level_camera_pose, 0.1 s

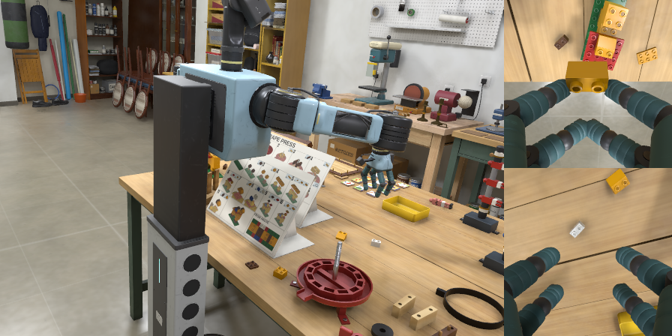R 468 509 1339, 6 100 3, -38 0 92, 46, tips 19 -31 131, 19 31 132, -19 31 131, -19 -31 131. L -121 467 1986, -12 98 16, -80 0 -60, 25, tips 19 20 130, 19 -21 131, -19 -6 125, -19 4 125. Base. Camera 1501, 2 33 94, 100 -7 0
R617627585506600503462500592046t500500500i500500500m500500500r500500500 L470617746488598516420500440025t500500500i500500500m500500500r500500500 B500500500

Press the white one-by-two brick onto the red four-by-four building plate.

R620641582507599508424500565045i500501500 L466631752484594532411500454010t499472487i499543473m500524484r500477484
